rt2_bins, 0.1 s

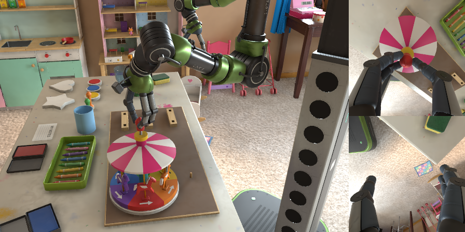R 650 -239 176, 2 0 -100, 100 0 2, 126, tips 0 -75 146, 12 74 147, -12 74 147. L 228 560 261, -4 9 -100, 100 -7 -5, 17, tips 0 18 144, 12 -16 146, -12 -17 146. Base. Camera -336 1076 707, 56 -66 -50, -76 -65 0

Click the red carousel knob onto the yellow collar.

0 128 128 128 128 128 128 0 128 128 128 128 128 128 128 128 128 128 128 126 128 128 128 251 128 128 128 128 128 128 128 128 128 128 128 128
